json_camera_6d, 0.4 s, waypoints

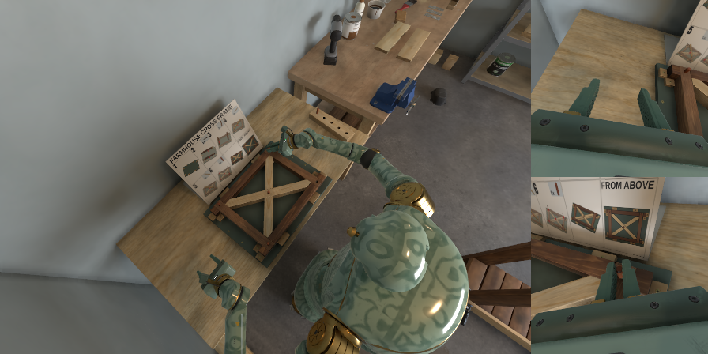R 21 -143 1185, -81 15 57, 15 -89 44, 10. L -217 328 874, -61 -18 77, 61 -72 32, 60. Base. Camera 1912, -5 -45 -89
{"right": {"position": [0.021, -0.143, 1.185], "rotation": [-0.572, -0.437, -0.694, 0.145, -0.887, 0.439], "gripper": 0.010}, "left": {"position": [-0.217, 0.328, 0.874], "rotation": [-0.496, -0.670, -0.551, 0.613, -0.721, 0.324], "gripper": 0.060}, "base": [0.000, 0.000, 0.000]}

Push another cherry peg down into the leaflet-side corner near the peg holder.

{"right": {"position": [0.021, -0.140, 1.192], "rotation": [-0.573, -0.443, -0.689, 0.162, -0.886, 0.435], "gripper": 0.000}, "left": {"position": [-0.217, 0.327, 0.874], "rotation": [-0.493, -0.674, -0.550, 0.619, -0.716, 0.323], "gripper": 0.060}, "base": [0.000, 0.000, 0.000]}
